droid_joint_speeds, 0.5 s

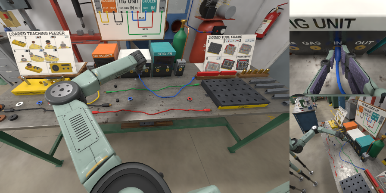R joints -30 100 89 92 117 62 -57, 921 -194 81, 69 -17 -71, -24 -97 0, 15. Torso joints 618. Base. Camera 235 -25 501, 68 -21 -70, -30 -95 0

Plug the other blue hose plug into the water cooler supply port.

[0.01, 0.00, 0.00, -0.02, -0.02, 0.00, 0.01, 0.74, 0.000, -0.001, 0.000, 0.000]
